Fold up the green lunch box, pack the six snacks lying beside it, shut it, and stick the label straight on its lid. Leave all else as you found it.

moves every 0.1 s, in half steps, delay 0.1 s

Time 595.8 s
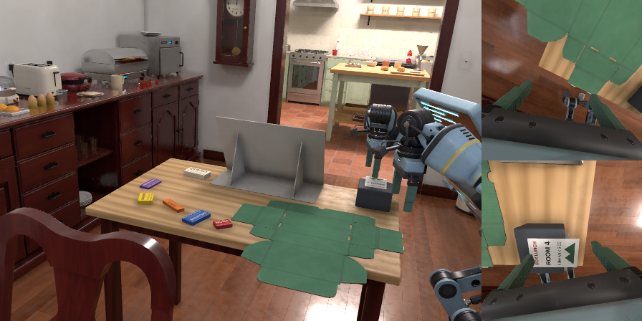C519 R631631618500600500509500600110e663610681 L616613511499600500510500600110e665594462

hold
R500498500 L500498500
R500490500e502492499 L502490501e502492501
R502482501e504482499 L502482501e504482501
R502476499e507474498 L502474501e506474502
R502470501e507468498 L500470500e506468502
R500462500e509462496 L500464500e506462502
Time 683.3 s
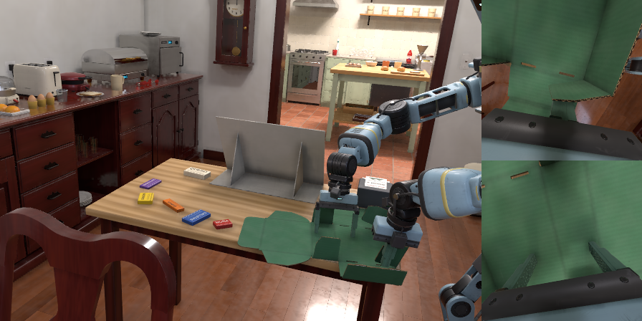C519 R582656540496598480401500515100e636574600 L605651494494599515599508486000e644564425

hold
hold
hold
L496500501
L496498501
hold
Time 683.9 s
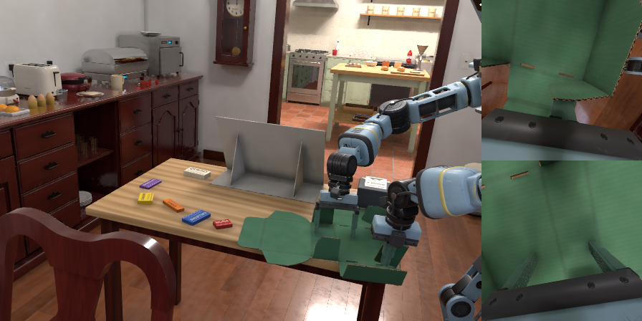C519 R582656540496598480401500515100e636574600 L605650494495599515599507486000e644564425

hold
hold
L536496498498500491540
L567490498498500485540
L548492501499500489540e505490489
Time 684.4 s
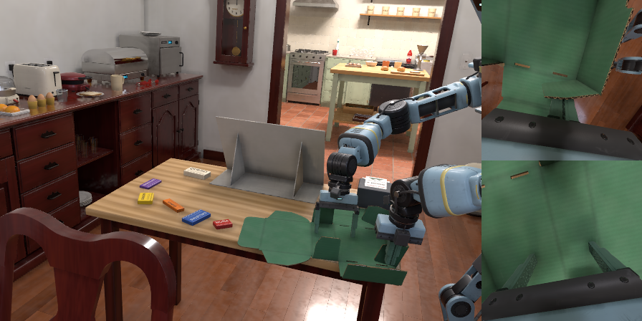C519 R582656540496598480401500515100e636574600 L610649493499599514599503486009e645564425

L513498506499500496540
L495502511500500500540
L493502517500500500529
L496502530
L498502543
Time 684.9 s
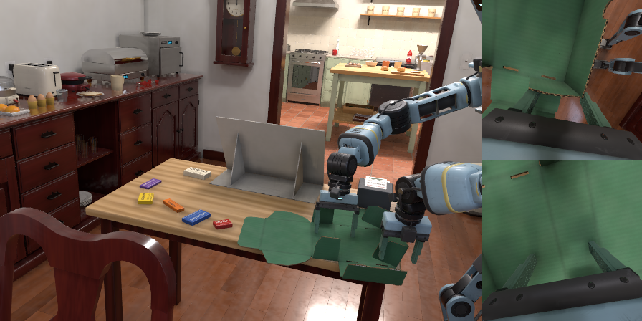C519 R582656540496598480401500515100e636574600 L614648497501599514599501486074e644563425

L511502543
L523500536
L517500521
hold
L498502499
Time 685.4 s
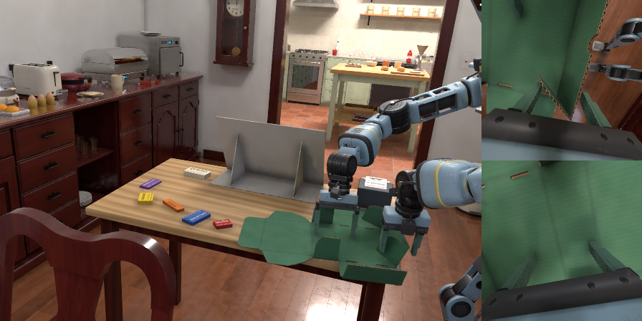C519 R582656540496598480401500515100e636574600 L617648505501599514599501486074e641565430

L498502499
hold
hold
hold
L498504499
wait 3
L490500514501500498460
L484498527501500498460
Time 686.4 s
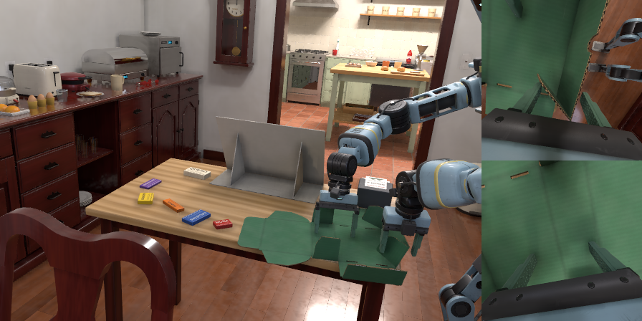C519 R582656540496598480401500515100e636574600 L617649505501599514599501486074e641565430

L488500521500502500460
L493502509500500500460
L498502501500500500490
L498502499500500500490
L498502499500500500475
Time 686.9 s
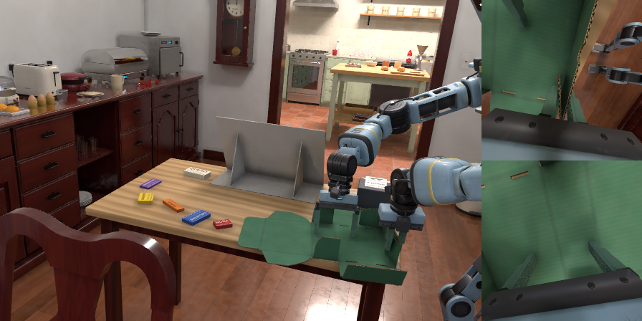C519 R582656540496598480401500515100e636574600 L616648509502599514599500486025e639566434

hold
hold
hold
L496498499500500500505
L496490499
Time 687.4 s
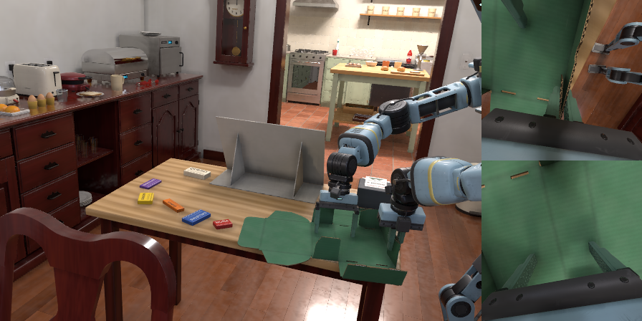C519 R582656540496598480401500515100e636574600 L616648509502599514599500486009e639566434

L496470499
L496450501e494468492
L498436501e494460490
L496432499501496498500
R502522501 L489434487507478496500
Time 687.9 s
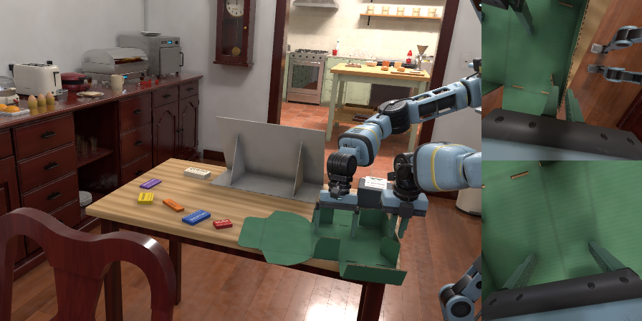C519 R582656540496598480401500515100e636574600 L616636509501599514599501486014e638560432

L481444472514458494500
L465460440520438489500
L448478411525426484500
L442494396526424480500e569496426
L440502396527424478500e560498442
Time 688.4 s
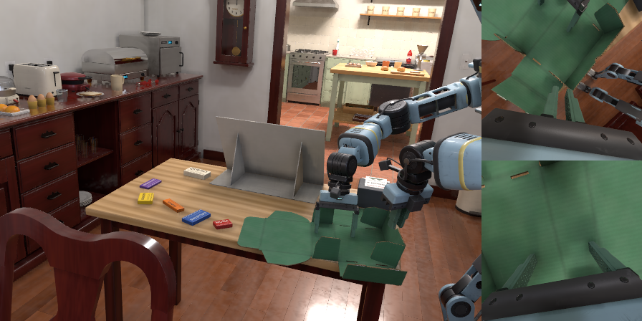C519 R582656540496598480401500515100e636574600 L607624494499595531592489537014e649555417

L440506398528426475500e552504456
L441514398529428471500
L445536408528430468500
L455564423529434464500
L473576457526444468500
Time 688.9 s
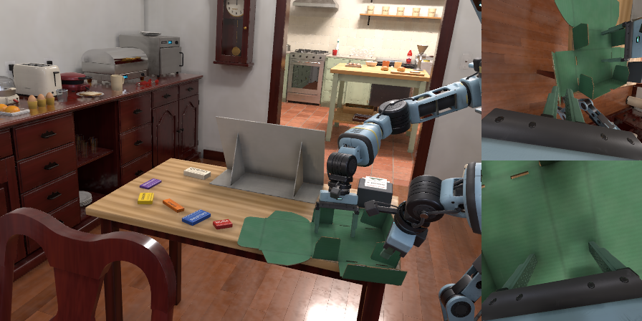C519 R582656540496598480401500515100e636574600 L592629467494584554541453578014e662558406

L490572485520456474500
L498546499511476484500
L498516499504492495500
hold
hold
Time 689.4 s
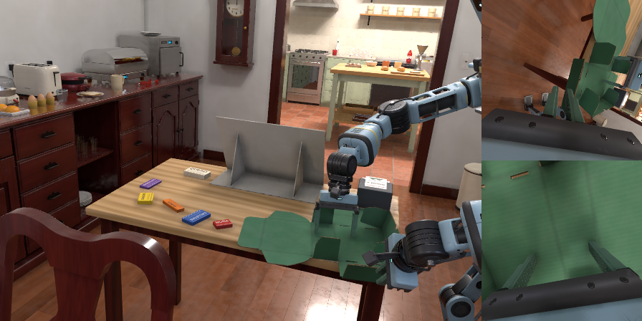C519 R582656540496598480401500515100e636574600 L590641463492578563511438578014e662566409

L498504501
hold
L497528512506500500486
L496572528519500497500e481552536
L499594549524502494500
L503584569519500497500
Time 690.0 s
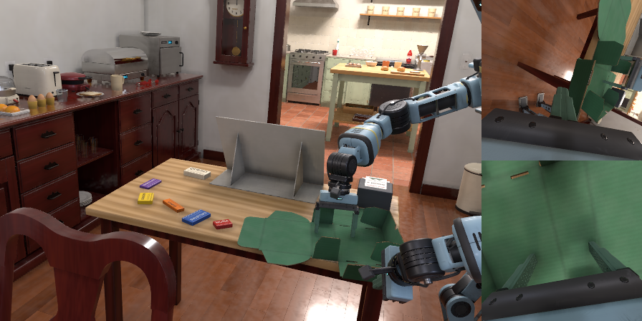C519 R582656540496598480401500515100e636574600 L590651467493572569510431572000e660572412

L508564573513500499500
L508542558
L503514540
L504488524
L502472515496498501500
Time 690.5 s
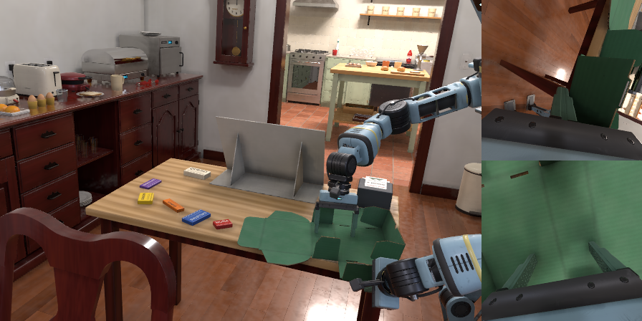C519 R582656540497598480401500515100e636574600 L592661483494566575510425566000e657584423

L500462515494500500500e496462476
L501458519489502501500
L500458521481502503500
L500460523470500504500
L501464525461500506500
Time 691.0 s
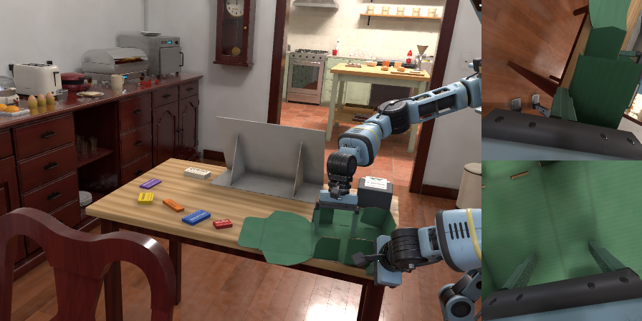C519 R582656540496598480401500515100e636574600 L592651486492575566511435575000e656574417

L502468530455500506500
L501472532450500507500e444424536
L500478529450500507500e442432550
L501482527450500507500
L496484501463500506500
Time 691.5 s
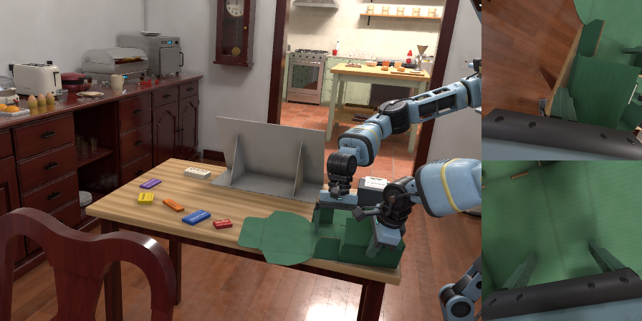C519 R582656540496598480401500515100e636574600 L594643493487595528514474595000e644555423

L490484456482500503500
L484474423
L486458417
L488436438498500499500e532462459
L492416469494500500500e519450476
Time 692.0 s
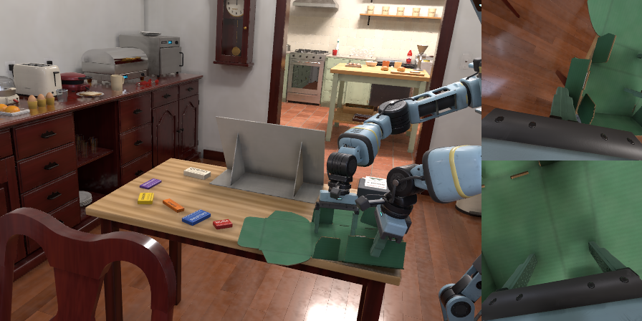C519 R582656540496598480401500515100e636574600 L591634479485598516515486598000e645548420

L494428490494500500500
L497468497
hold
hold
hold
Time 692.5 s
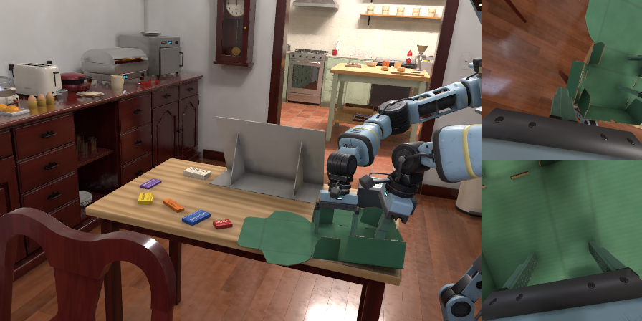C519 R582656540496598480401500515100e636574600 L591622476484598513515489598000e648541416

hold
R502502501500500500460 L500486523500500500540
R502482501500500500460 L503470547500500500540
R500452500500500500460e492466521 L509468571500500500540
R501426502499500502460e487450532 L514478589498500499540
R510410507499500504460e490442551 L507490591498500499540
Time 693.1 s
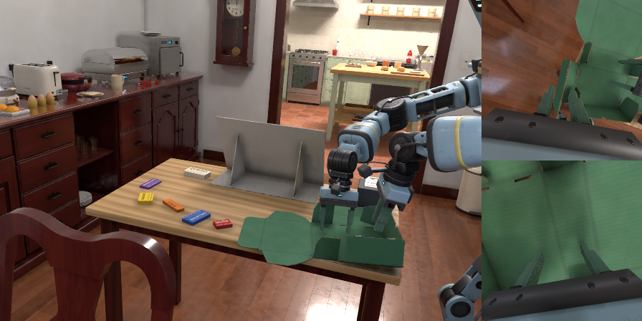C519 R582651540496598480401499515063e635571603 L592617485484598513515489598035e645538420

R525406515499500504460e494442567 L499502585496500499536
R545416531499498504466e504446582 L494506594494500498500
R570442547499498504500e515458594 L497514607494500498500
R584466557499500504500e526470599 L498538603494500498500
R595492562499500504500e535484595 L499572585494500498500
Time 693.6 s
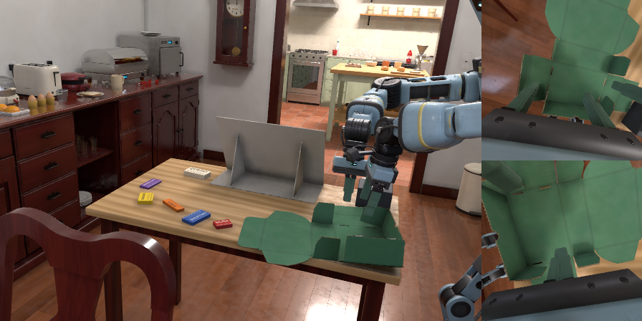C519 R591629546491597479401494514000e634556623 L592617512485599509515493599085e632538442

R597508561499500504500e541494591 L497598553494500500500
R593516560499500504500e544502581 L498612522494500500500
R570536545499500502500e534516555 L501608504496500501500
R540550526499500502500e522524527 L501588498496500501500
R518538509 L501570496
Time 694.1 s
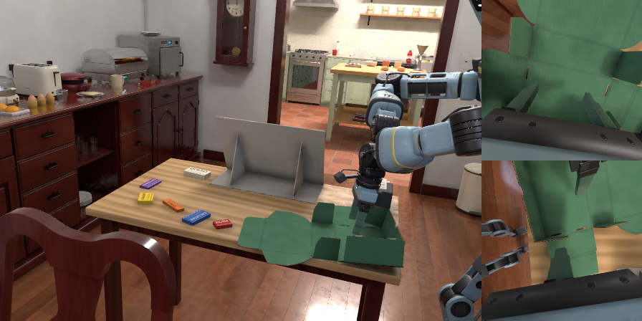C519 R615631562487597478402490515000e644555645 L591642525486599503514499599085e627553461

R506514502 L499558496
L501544498
R500502500 L500534500
L500518500e502506507
hold
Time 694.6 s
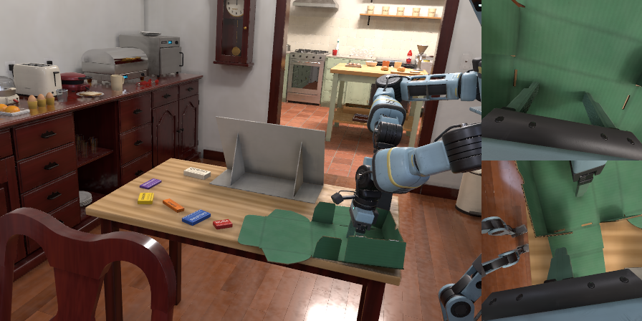C519 R617636564486597478402490515000e646557646 L591656525486599502514500599085e628562465

hold
hold
R499538498 L501520498
R498574493 L501524498
R494572490 L501526498
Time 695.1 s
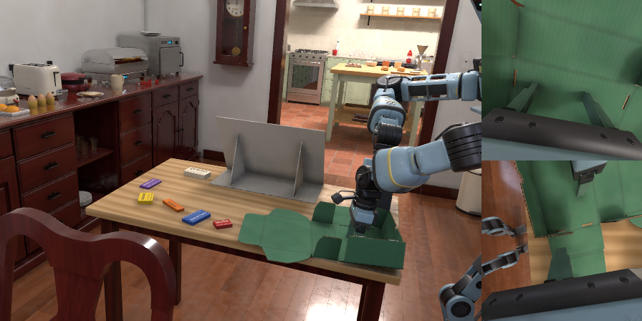C519 R617639563486597478402490514000e646559645 L591656525486599502514500599085e628561465

R485546485
R472522475
R462504466
R468498460
R478498459
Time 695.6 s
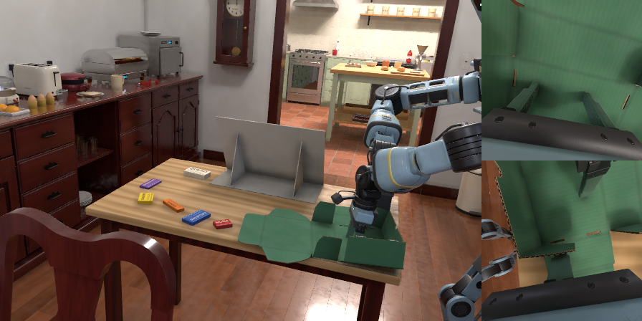C519 R612650557487597478402490514000e643566637 L591656525486599502514500599085e628561465

R491500466e485500471
R499500475e491498481
R501500488e496500491
R498500499e499498502
R495500519
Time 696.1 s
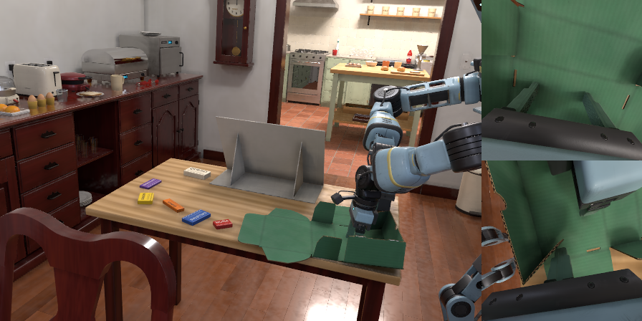C519 R611650549486597478402489514000e640567630 L591656525486599502514500599085e628561465

R494496538
R512490547
R533486547
R525490530
hold
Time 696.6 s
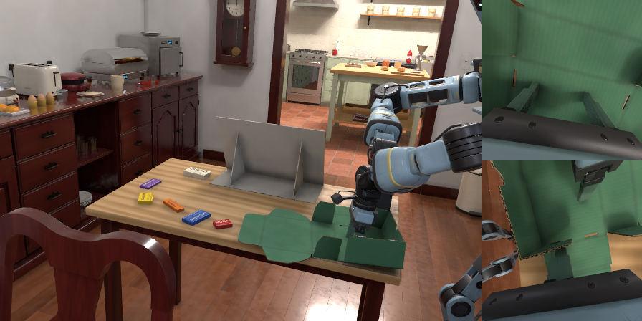C519 R614648559486597478402489515000e643565639 L591656525486599502514500599085e628561465

hold
hold
R498502501
hold
hold
R495504503
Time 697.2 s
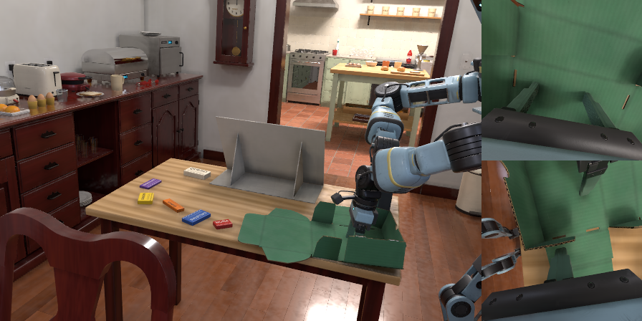C519 R615647560486597478402489514000e644564641 L591656525486599502514500599085e628561465

hold
hold
hold
R501458504500500500540
R502416507500500500540e500448521
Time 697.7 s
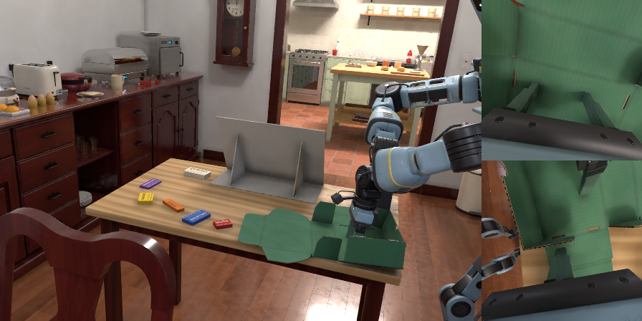C519 R615647561487597478402490514000e644564641 L591656525486599502514500599085e628561465

R494414507503500497540
R481434503508500494540
R447452497510502493540
R412466496513502491540
R395482497513502489534
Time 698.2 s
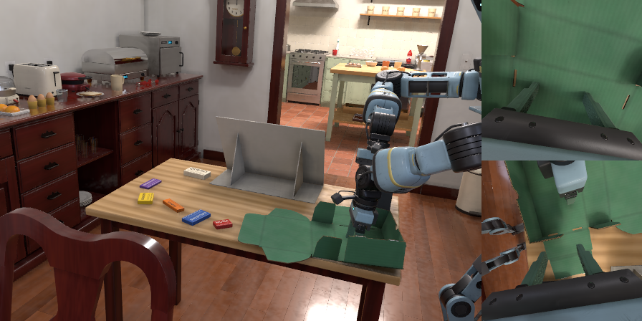C519 R608627561490598484401492515064e642553641 L591656525486599502514500599085e628561465

R391498496513502491500e465494424
R397510498512502493500e468502416
R402518499512502493500
R425534500512500493500
R454550500510500494500
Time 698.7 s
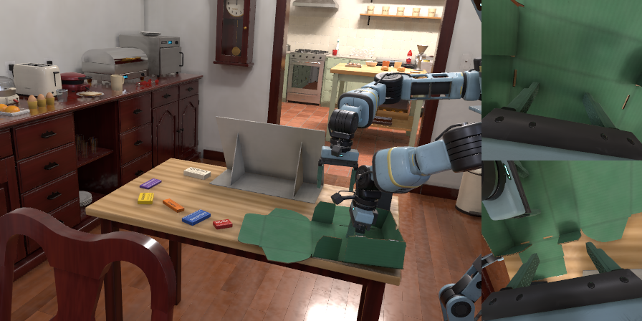C519 R581628560498600496401499516090e633552620 L591656525486599502514500599085e628561465

R477542500507502498500
R491522502
hold
hold
hold
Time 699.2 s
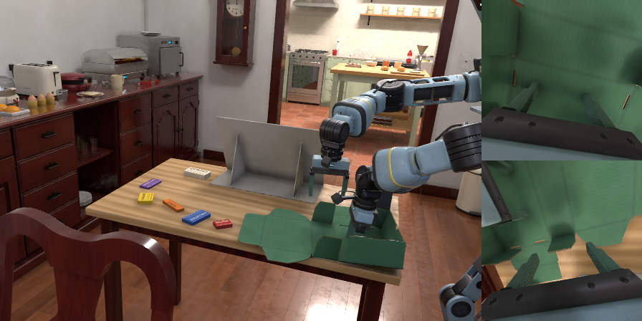C519 R577634560500600500401500516090e632557609 L591656525486599502514500599085e628561465

hold
R496504501
hold
R496504499
hold
hold
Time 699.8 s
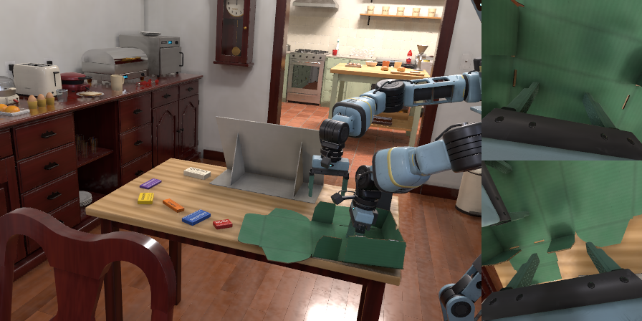C519 R577634560500600500401500516090e632558609 L591656525486599502514500599085e628561465

R496536499500498500500
R496568499
R502568501
R506542500
R515510498e499494512
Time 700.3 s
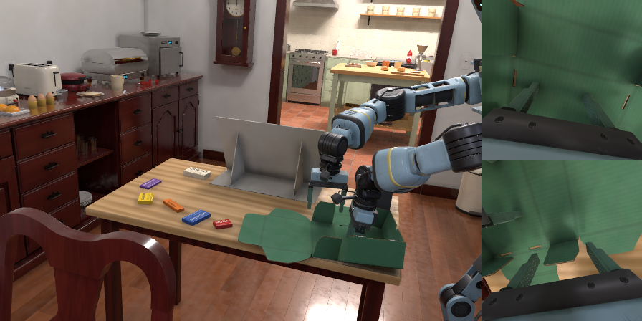C519 R577646560500600500401500516090e633564606 L591656525486599502514500599085e628561465

R524484496
R524474496
R526476497
R530480496
R533482495
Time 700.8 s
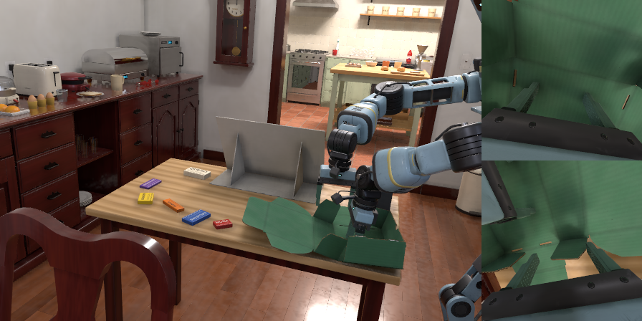C519 R584641559499600500401499516091e633560612 L591656525486599502514500599085e628561465

R535486493500500494500
R535488493499500489500
R535492493497500487500
R537496494498500485500
R537498494497500482500
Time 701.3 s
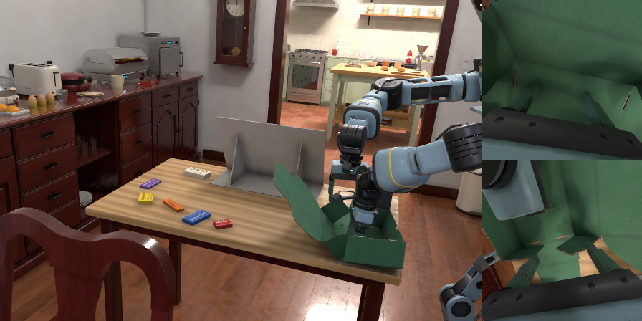C519 R594636557505600499401505516091e633557618 L591656525486599502514500599085e628561465

R535502495497500481500e499502502
R532508497e499502502
R528516496499498496500e502504507
R519526497502500509500
R513534499503500519500
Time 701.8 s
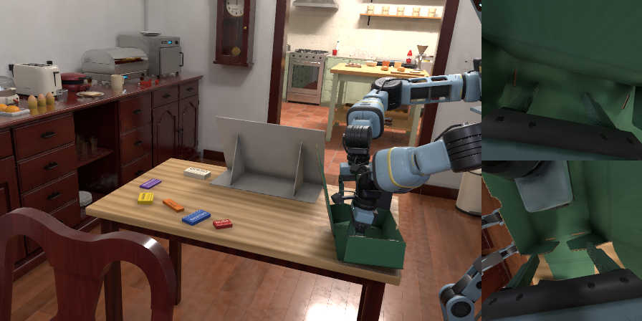C519 R603637556512599498402512515090e634557619 L591656525486599502514500599085e628561465

R504530501502500515500
hold
hold
hold
R491524504501500498460
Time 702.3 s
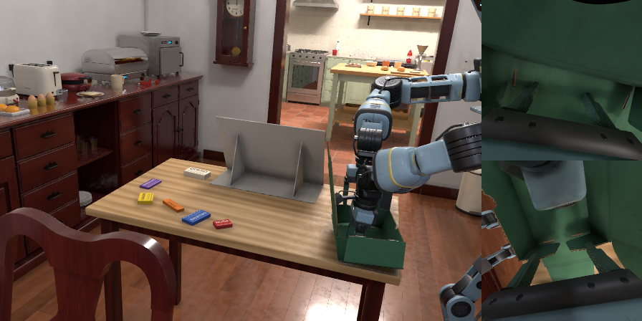C519 R604639555501600500401501516090e634557621 L591656525486599502514500599085e628561465

R486528504501500502460
R491528504499498502460
R497526503501498498465
R497522503
R498524501
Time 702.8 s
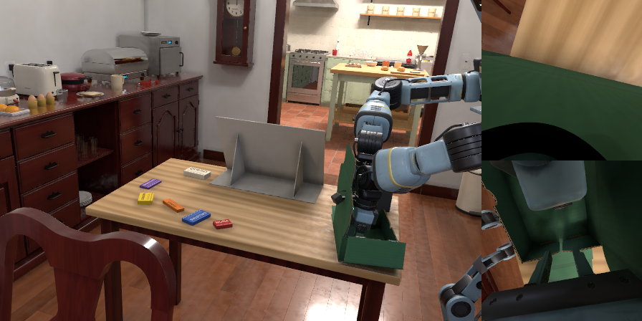C519 R603641556498600500401498515032e634558621 L591656525486599502514500599085e628561465

R504522501499500496500
hold
hold
L501506498500500500460
L502484499
L509454498
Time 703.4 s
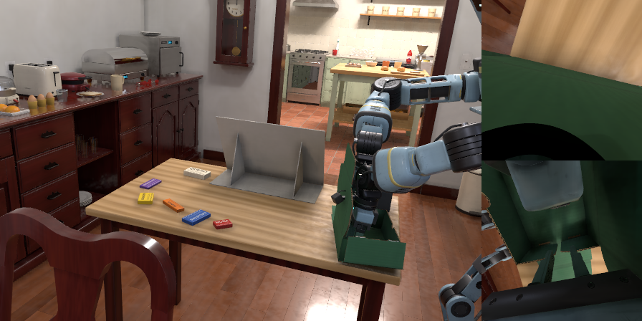C519 R602641556498600500401498515031e634558621 L592656525486599502515500599074e628561465

L515424498e494442477
L515412498
L509406496
L504406485
L499410468e508442458
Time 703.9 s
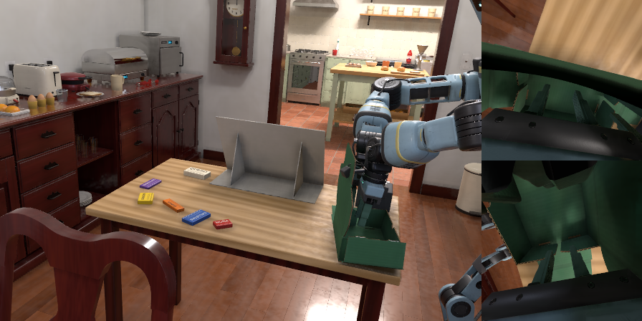C519 R602641556498600500401498515031e634558621 L595633524485599502515500599045e627548458

L495434445e515452446
L492458427499500498500e520472435
L491482421499500496500e521488439
L491498423498500493500e522494446
L488500411498500493500e526496443
